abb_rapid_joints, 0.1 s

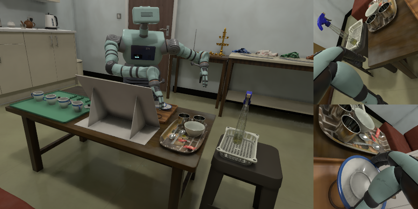R joints 90 18 -57 73 53 -85 80, 674 85 79, 0 0 -100, 96 27 0, 81, tips 13 -17 99, 17 94 101, 3 89 105. L joints -9 63 40 135 84 -83 48, 450 420 165, 0 0 -100, -100 0 0, 81, tips 13 11 103, 18 -89 104, 3 -89 105. Torso joints 19. Base. Camera 1735 -55 497, -93 11 -36, 10 99 6
T_ROB_R: MoveAbsJ [90.2,17.6,-57.5,72.5,52.8,-84.9,79.8], vmax, fine, tool0;
T_ROB_R: g_MoveTo 80.6;
T_ROB_R: Set_thumb [12.7,-17.1,98.9];
T_ROB_R: Set_index [17.4,93.8,100.8];
T_ROB_R: Set_middle [3.4,88.9,105.0];
T_ROB_L: MoveAbsJ [-8.7,62.7,40.2,134.6,84.4,-82.8,47.9], vmax, fine, tool0;
T_ROB_L: g_MoveTo 80.6;
T_ROB_L: Set_thumb [12.6,10.7,103.1];
T_ROB_L: Set_index [17.8,-89.3,104.2];
T_ROB_L: Set_middle [3.4,-89.4,105.4];
Set_torso [19.0];
Set_base [0.0,0.0,0.0];

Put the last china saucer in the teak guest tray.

T_ROB_R: MoveAbsJ [89.3,17.7,-57.9,72.5,51.2,-83.1,79.7], vmax, fine, tool0;
T_ROB_R: Set_thumb [12.2,-14.2,100.5];
T_ROB_R: Set_index [17.4,91.6,101.6];
T_ROB_R: Set_middle [3.6,85.3,105.7];
T_ROB_L: Set_thumb [12.5,10.1,103.2];
T_ROB_L: Set_index [17.7,-88.7,104.3];
T_ROB_L: Set_middle [3.4,-89.5,105.3];
Set_base [0.0,0.1,0.0];
